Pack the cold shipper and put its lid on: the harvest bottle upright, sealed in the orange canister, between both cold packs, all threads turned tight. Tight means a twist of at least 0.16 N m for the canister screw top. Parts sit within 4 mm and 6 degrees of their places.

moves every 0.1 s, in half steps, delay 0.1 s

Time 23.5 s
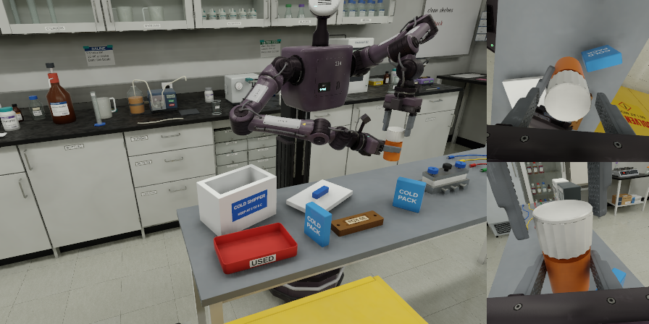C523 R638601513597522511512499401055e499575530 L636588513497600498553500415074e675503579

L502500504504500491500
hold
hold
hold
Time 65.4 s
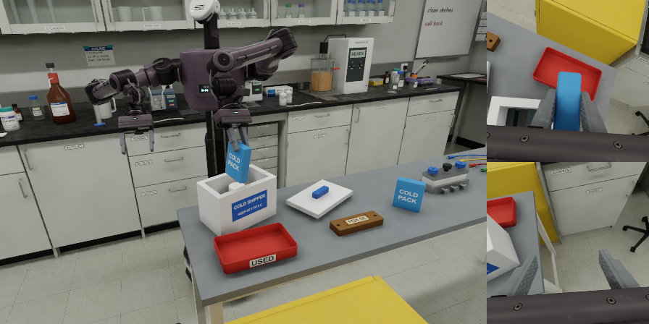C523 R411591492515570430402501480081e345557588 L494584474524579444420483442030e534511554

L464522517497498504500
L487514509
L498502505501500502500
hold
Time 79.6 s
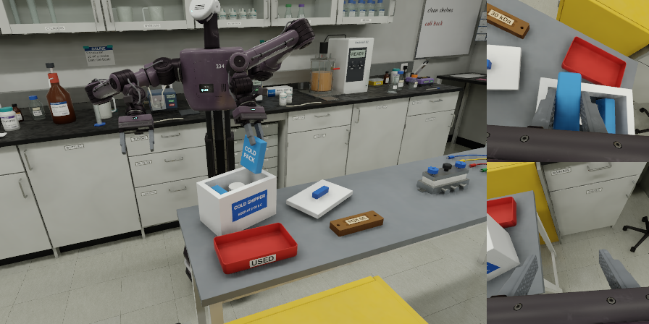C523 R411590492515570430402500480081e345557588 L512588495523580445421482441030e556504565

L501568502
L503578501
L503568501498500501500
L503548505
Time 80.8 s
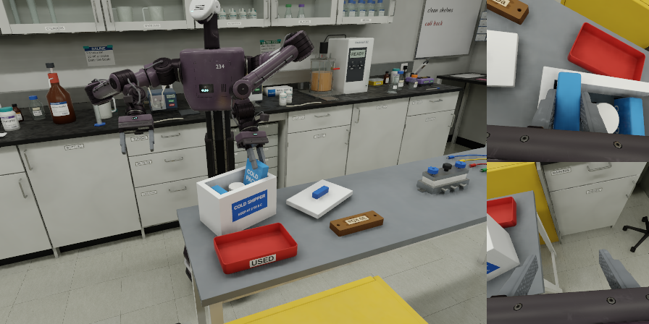C523 R411590492515570430402500480081e345557587 L514611494524580445422483440030e552515558

L478532498507500474500
L478542498506500477500
L487546500504500487500
L496542502502500495500
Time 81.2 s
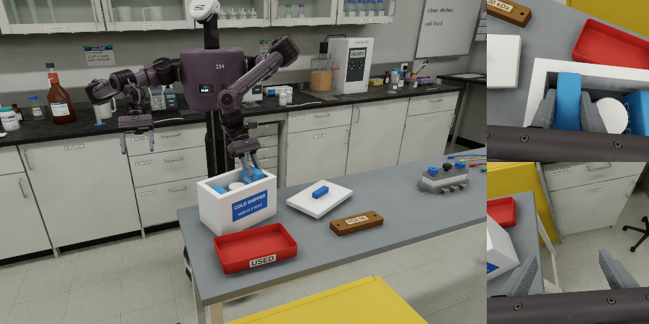C523 R411591492515570430402501480081e345557587 L509619493537577448420499440030e537521551

L502532504
L502518504
L502508504
hold
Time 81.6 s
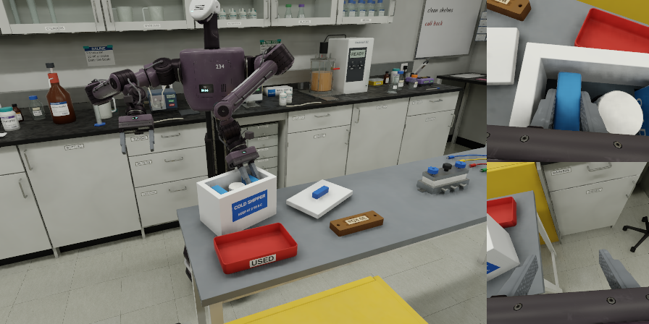C523 R411590492515570430402500480081e345557587 L509626493538577449420500440030e535525550

L499498503
hold
hold
L504498503500500500510
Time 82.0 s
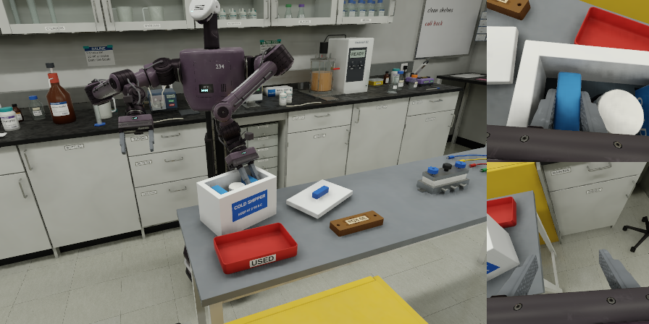C523 R411591492515570430402501480081e345557587 L509626493538577449420500440030e535525550

L504498503500500500506
hold
hold
L501496502
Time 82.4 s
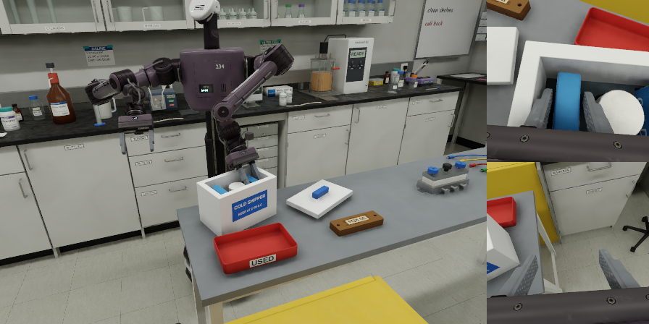C523 R411590492515570430402500480081e345557587 L509626493538577449420500440036e535525550

L501474502
L502450504e505466509
L505434506
L512430510500500500540
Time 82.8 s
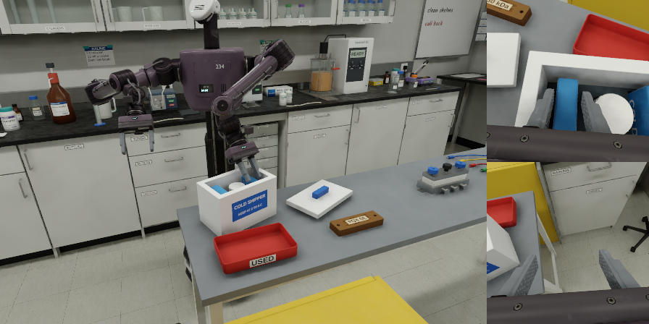C523 R411591492515570430402501480081e345557587 L509617493538577449420500440036e537519552

L539446523500498500540
L568468539497496499540
L589486551496496497540
L597498556497496499540e573486536
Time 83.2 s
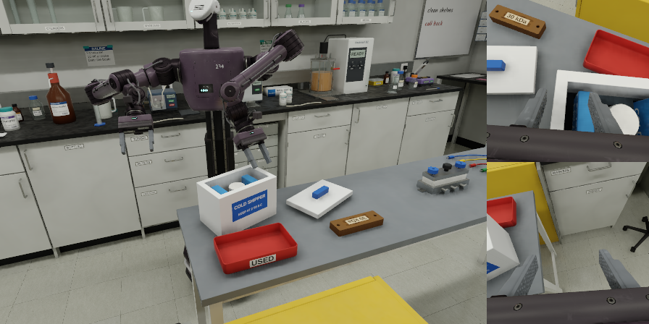C523 R411591492515570430402501480081e345557587 L522609501540576448421500439068e550513558

L597506556497496499538
L595512557498496496500
L596520554498496496500
L596528545496496497500e580530551
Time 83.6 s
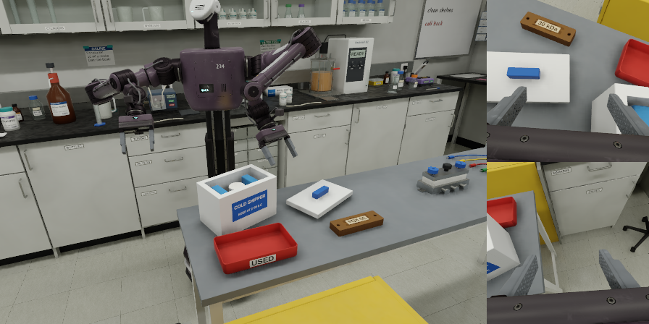C523 R411590492515570430402501480081e345557587 L543611512543574448423500437106e567512568

L592544538497494499500e584560553
L586560527499494498500e581582557
L576574512498496496500e563588548
L561580500496496497500e542578537
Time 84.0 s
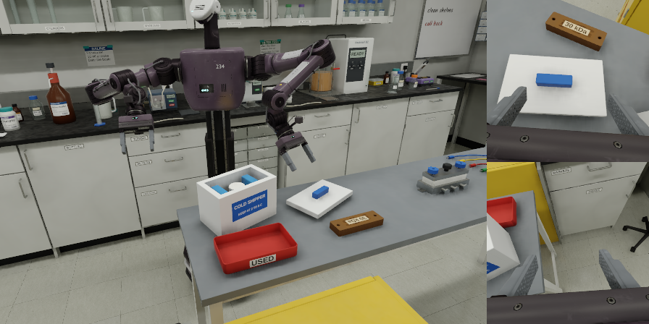C523 R411590492515570430402500480081e345557587 L562624518546573449425500434106e584528580

L539568493496496497500e522564520
L522548491e509542509
L508524494e501518502
hold
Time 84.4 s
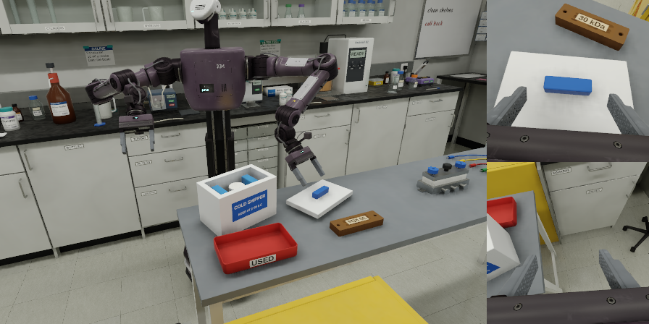C523 R411591492515570430402500480081e345557587 L568636516548571449427500432106e588538583

hold
hold
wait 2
L498498501
L496498502
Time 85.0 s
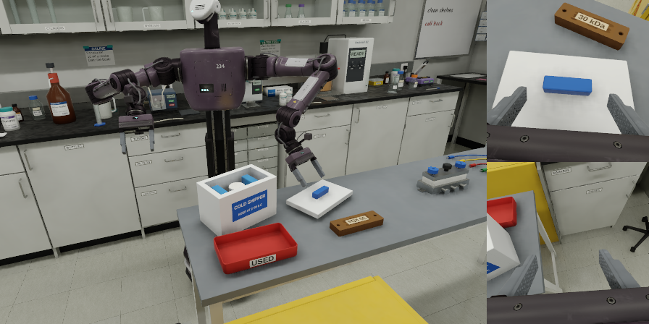C523 R411590492515570430402500480081e345557587 L568636516547571448426500432106e588538583

L496500502
hold
hold
L501498502
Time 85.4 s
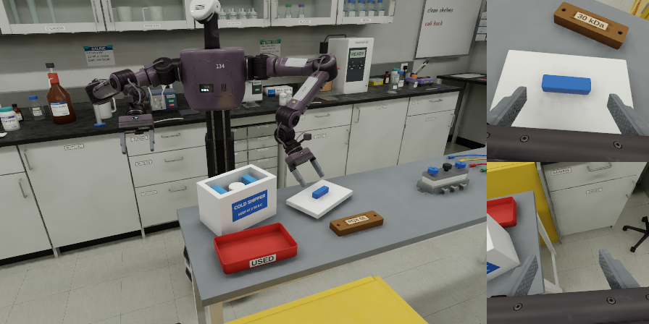C523 R411590492515570430402500480081e345557587 L567636516547571448426500432106e587538583

L507506496
L516518487499498498500e499520498
L523530479e500530500
L526534477e499528503
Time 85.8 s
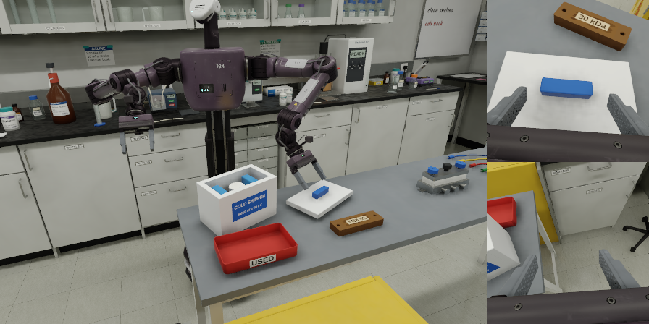C523 R411590492515570430402500480081e345557587 L570640513548571449427500432106e587541583

L525530478e498522501
L519522484e499516498
L509514491e498512496
hold
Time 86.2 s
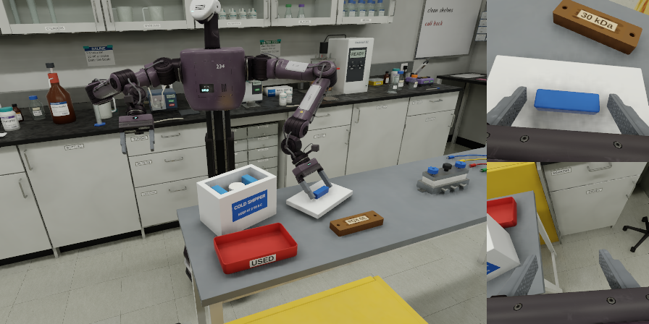C523 R411590492515570430402500480081e345557587 L575646508549571449427500432106e588545584

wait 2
L501498502500500500460
L501498502500500500460
L501498502500500500460
hold
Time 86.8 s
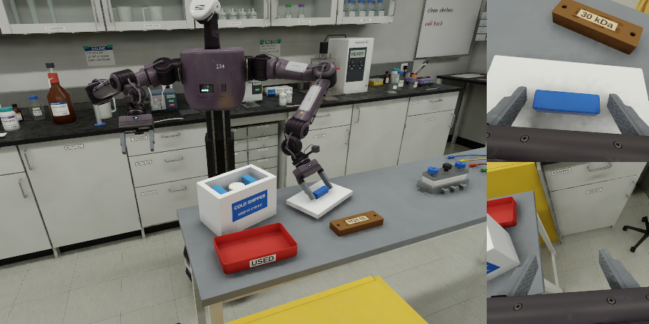C523 R411590492515570430402500480081e345557587 L575646508548571449427500432106e588545584

hold
L499498503500500500460
L499498503500500500460
L499498503500500500490
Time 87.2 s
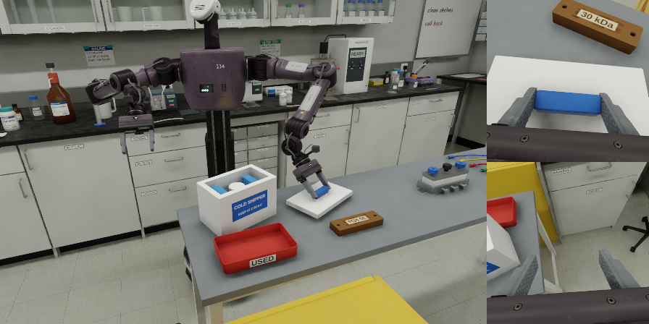C523 R411590492515570430402500480081e345557587 L575646508548571449427500432080e588545584

L499498503500500500490
L499498503500500500490
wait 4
L499474503
L498446501
L496418500498500501500
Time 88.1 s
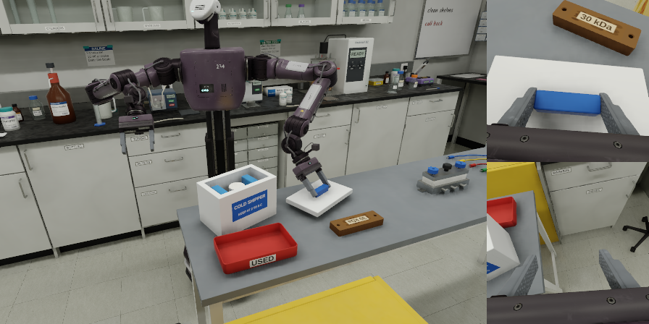C523 R411590492515570430402500480081e345557587 L574640508548571449427500432080e589543586

L489400501
L480392497500502500500e503470505
L470396491500502500500e492466488
L457402486501502502500e483466473
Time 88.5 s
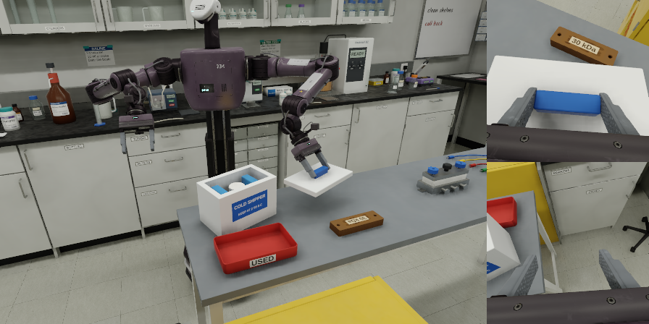C523 R411590492515570430402500480081e345557588 L570618507547571448426499433080e591537589

L444410484501504502500e475468457
L428420479500504500500e458452441
L416432476500504500500e437428427
L407448474e423424425
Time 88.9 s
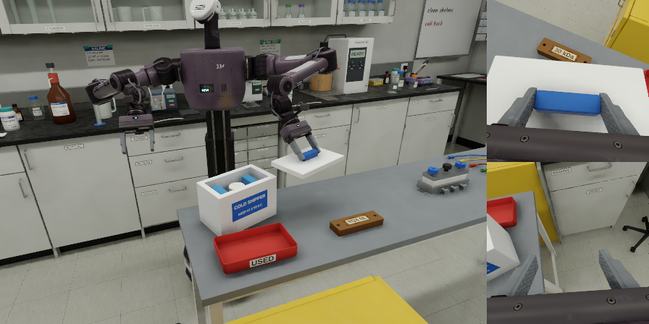C523 R411590492515570430402500480081e345557587 L555601503544572447424499435080e582526578

L402464472500502500500e409424430
L399478471501504502500e395426437
L398488472e388436445
L399494474e383454453
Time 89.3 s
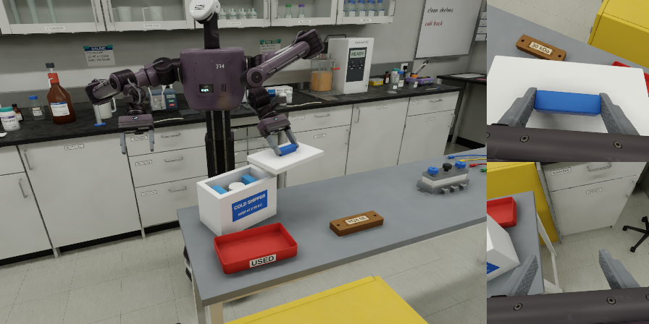C523 R411590492515570430402500480081e345557587 L536596497543573446423499436080e566513567

L398498472498504501500e391476460
L397502470499504503500e390486467
L399506471501504502500e397500470
L402512472e407520472
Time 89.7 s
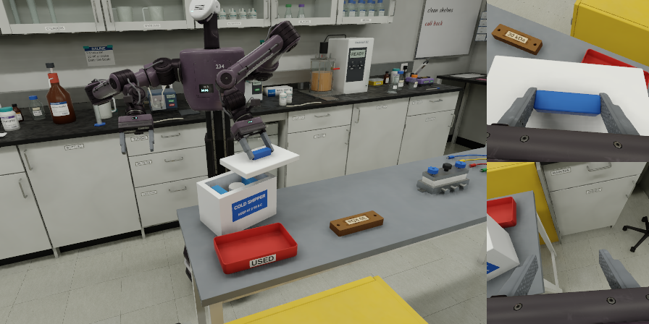C523 R411590492515570430402500480081e345557587 L513596490542573446422498438080e541506558

L408520475499504503500e417532475
L434524482
L463526490
L487516498500502500500
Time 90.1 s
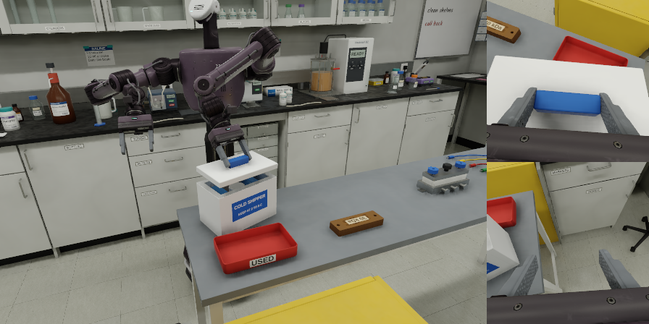C523 R411591492515570430402501480081e345557587 L495602485540573445421498439080e522512553

L499504503
hold
hold
hold
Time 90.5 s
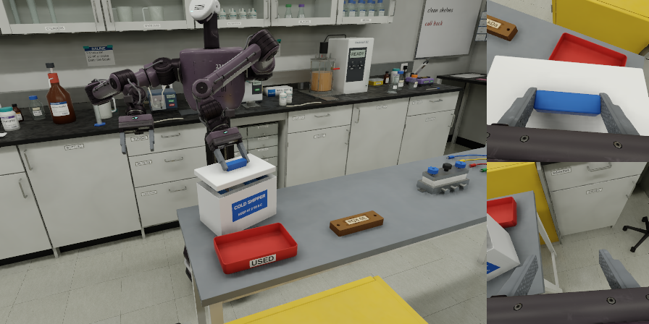C523 R411590492515570430402500480081e345557587 L494603485540573445420498440080e521513553

hold
L504498503
L506496503
hold
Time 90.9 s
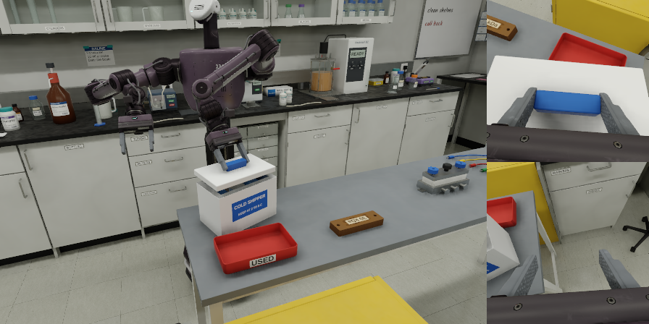C523 R411591492515570430402501480081e345557587 L495603485540573445420498440080e522513553

hold
hold
hold
L502506504
L502512504501500502500
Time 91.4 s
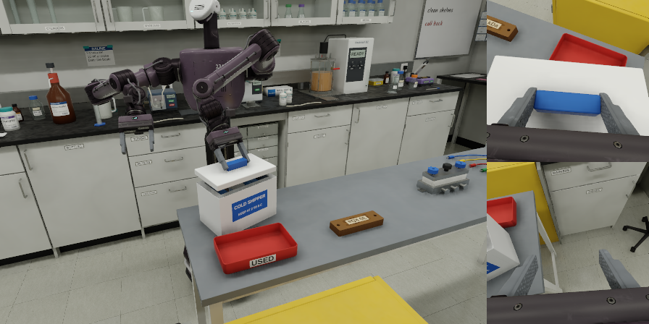C523 R411590492515570430402501480081e345557587 L495603485540573445420498440080e522513553

L502512504
L505508502
L508506503
L511504503
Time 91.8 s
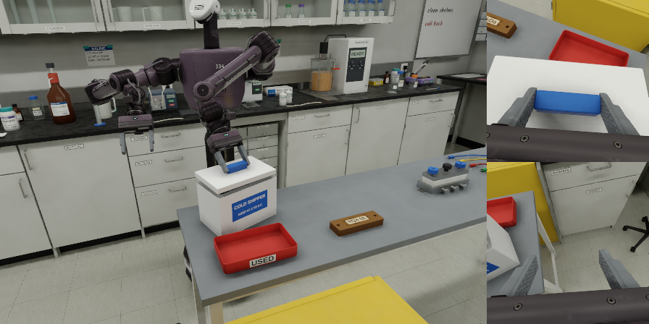C523 R411591492515570430402501480081e345557587 L495606485539574445420498440080e522514552

L506508503498500496500
L502510504497500495500
L497510504497500495500
L497506504495500496500
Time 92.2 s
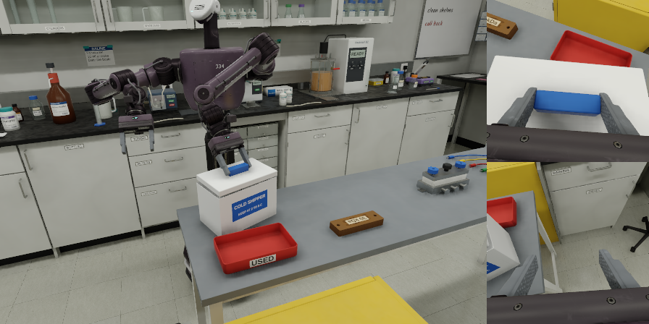C523 R411590492515570430402500480081e345557587 L496608485541572445420499440080e520516552

L498506505
L503504505
L502504504
hold
